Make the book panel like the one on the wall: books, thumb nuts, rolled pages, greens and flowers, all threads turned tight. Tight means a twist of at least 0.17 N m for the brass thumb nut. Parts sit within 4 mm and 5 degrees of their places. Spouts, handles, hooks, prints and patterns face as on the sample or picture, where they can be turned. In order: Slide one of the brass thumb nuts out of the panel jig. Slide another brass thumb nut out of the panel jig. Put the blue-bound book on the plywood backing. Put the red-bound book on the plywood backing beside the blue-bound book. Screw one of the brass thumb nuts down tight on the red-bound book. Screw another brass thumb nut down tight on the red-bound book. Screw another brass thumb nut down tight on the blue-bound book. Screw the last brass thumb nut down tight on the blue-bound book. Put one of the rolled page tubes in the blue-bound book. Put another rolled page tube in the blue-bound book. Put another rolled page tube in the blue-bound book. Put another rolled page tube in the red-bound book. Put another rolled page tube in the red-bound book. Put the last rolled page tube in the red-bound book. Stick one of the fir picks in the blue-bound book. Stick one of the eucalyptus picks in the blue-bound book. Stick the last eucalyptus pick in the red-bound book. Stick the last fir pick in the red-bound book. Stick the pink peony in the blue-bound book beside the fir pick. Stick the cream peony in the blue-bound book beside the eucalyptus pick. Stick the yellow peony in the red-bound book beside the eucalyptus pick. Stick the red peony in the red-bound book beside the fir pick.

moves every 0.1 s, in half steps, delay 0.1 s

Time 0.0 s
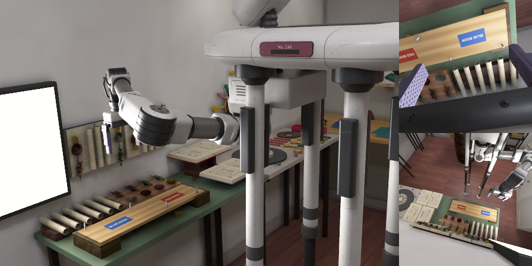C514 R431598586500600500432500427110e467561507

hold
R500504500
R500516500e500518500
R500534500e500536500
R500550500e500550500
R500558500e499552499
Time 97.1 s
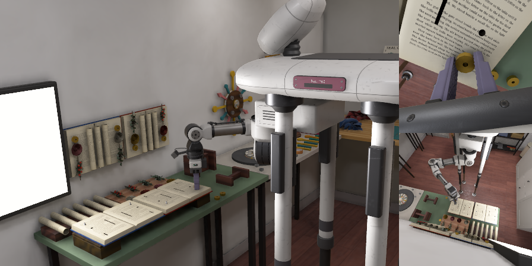C514 R486665656500600498498502600023e577606670

R500500500500594500500
R500500500500620500500e497504500
R500500500500620500500
R498500501500620500500
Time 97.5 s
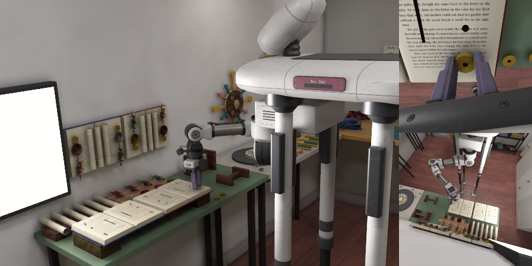C514 R486665656500600498556502583023e577607670

R498500501500620500500e497504500
R500500500500622500500
R500500500500622500500
R501500502502622499500e500502500
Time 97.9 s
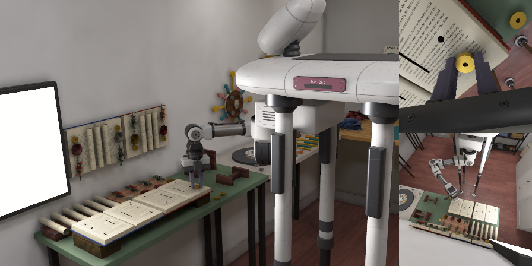C514 R486665656500600498599501515023e577608670

R501500502502620499500
R501500502502620499500
R501500502500622500500e502510499
R501500502500622500500
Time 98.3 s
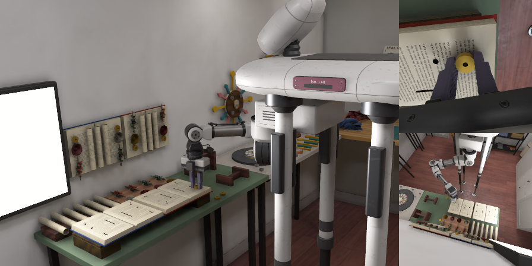C514 R486665656500600498578499437023e577609670

R501500502500622500500e502506499
R501500502500620500500
R501500502500620500500e502506499
R501500502499620498500
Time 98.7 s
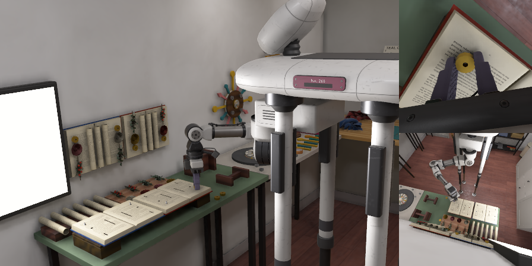C514 R486665656499600498506498400023e577611669

R503500500499622498500e497502500
R503500500500622497500
R503500500502622499500
R503500500500620500500e500514497
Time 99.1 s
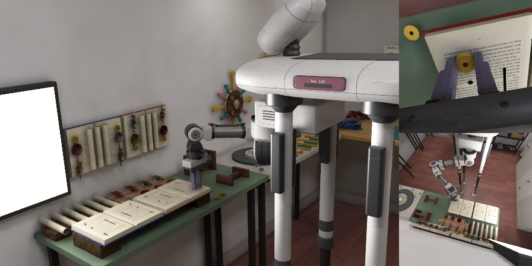C514 R486665656500600498430498429023e576612669

R503500500500620500500
R502500499500622500500e499510498
R502500499499622498500
R502500499499620498500e497508500
